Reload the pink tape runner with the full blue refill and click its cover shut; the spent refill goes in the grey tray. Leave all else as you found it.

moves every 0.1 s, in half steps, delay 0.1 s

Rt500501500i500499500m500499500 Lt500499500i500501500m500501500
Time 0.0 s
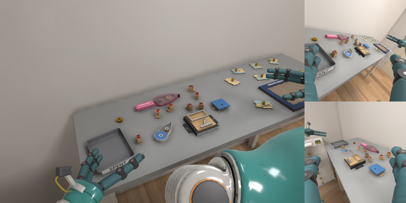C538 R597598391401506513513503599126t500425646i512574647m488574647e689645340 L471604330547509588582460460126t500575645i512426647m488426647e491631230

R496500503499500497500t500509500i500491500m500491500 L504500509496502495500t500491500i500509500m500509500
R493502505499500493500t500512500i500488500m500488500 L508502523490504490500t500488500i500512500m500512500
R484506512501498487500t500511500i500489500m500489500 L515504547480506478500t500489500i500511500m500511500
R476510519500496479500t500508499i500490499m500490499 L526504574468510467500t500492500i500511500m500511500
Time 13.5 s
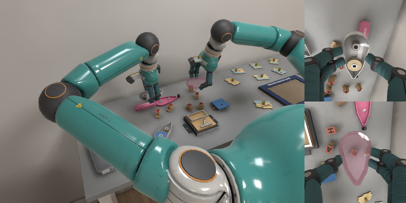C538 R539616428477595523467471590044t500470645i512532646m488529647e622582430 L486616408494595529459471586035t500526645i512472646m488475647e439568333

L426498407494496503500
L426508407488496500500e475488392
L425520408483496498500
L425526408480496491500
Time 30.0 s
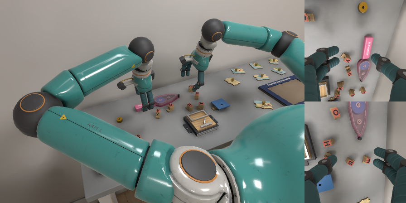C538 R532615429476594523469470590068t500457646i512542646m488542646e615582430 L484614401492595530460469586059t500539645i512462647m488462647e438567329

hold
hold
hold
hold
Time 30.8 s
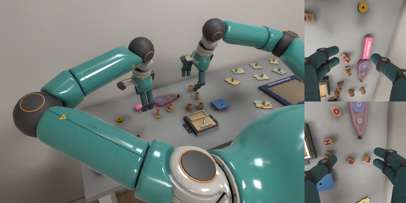C538 R532615429476595522468471590068t500457646i512542646m488542646e615582430 L483614401492595530460469586059t500539645i512462647m488462647e438567329

done
